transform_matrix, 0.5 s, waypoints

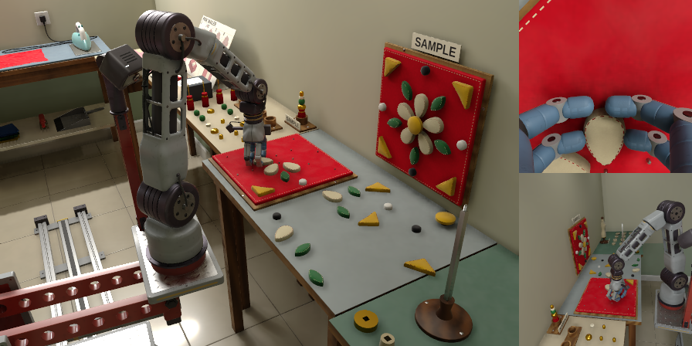R 641 194 19, 1 -1 -100, 50 87 0, 9, tips 18 -17 127, 18 8 126, -18 25 128, -18 -27 127. Base. Camera 206 -1093 756, 28 82 -50, 93 -35 -5
matrix: -0.867 0.498 0.009 0.641 0.498 0.867 -0.006 0.194 -0.011 -0.001 -1.000 0.019; gripper: 0.009; thumb: 0.018 -0.017 0.127; index: 0.018 0.008 0.126; middle: -0.018 0.025 0.128; ring: -0.018 -0.027 0.127
base: 0.000 0.000 0.000

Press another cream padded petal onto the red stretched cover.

matrix: -0.869 0.495 -0.003 0.641 0.495 0.869 -0.002 0.194 0.002 -0.003 -1.000 0.026; thumb: 0.018 -0.018 0.128; middle: -0.018 0.012 0.125; ring: -0.018 -0.012 0.125
